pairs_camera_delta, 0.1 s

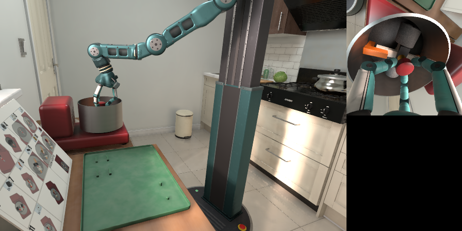R -347 -58 973, -32 92 23, -91 -23 -33, 37, tips 0 -27 152, 23 13 152, -23 13 152. Base. Camera 445, 4 -95 -31

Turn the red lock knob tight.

position x=-1 y=-1 z=+0 rotation rx=-1.9 ry=+25.5 rz=+8.6 grip=-14 thumb thumb_x=+0 thumb_y=+15 thumb_z=-6 index index_x=-19 index_y=-11 index_z=-9 middle middle_x=+20 middle_y=-12 middle_z=-10 | base forward=+0 left=+0 turn_left=+0.0
